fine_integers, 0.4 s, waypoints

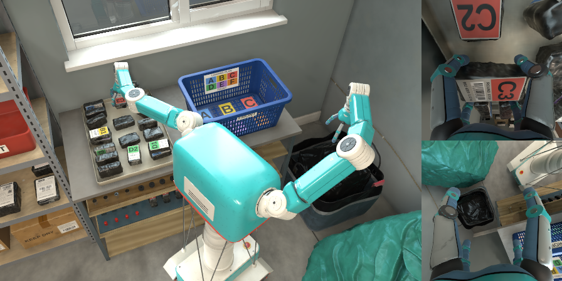R 509 -194 339, 0 0 -100, -12 99 0, 126, tips 0 -73 123, 72 0 123, 0 72 123, -72 0 123. L 2 871 75, -18 9 -98, 34 -93 -15, 99, tips 0 57 124, 57 0 124, 0 -56 123, -56 0 124. Base. Camera -585 -640 1447, 43 51 -75, 77 -64 0
50933,-19448,33936,-1965,31320,18,12610,0,-7257,12321,7238,0,12328,0,7240,12327,-7239,0,12327,239,87098,7548,-29605,-5388,2476,9909,0,5688,12408,5654,0,12363,0,-5561,12348,-5573,0,12369,0,0,0

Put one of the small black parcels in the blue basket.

50921,-19511,33931,-1964,31320,33,12610,0,-7253,12323,7235,0,12329,0,7235,12329,-7235,0,12329,5859,82153,15829,-28446,-10057,1689,8443,0,4510,12450,3449,100,12364,0,-3561,12327,-3675,100,12369,-8,0,0
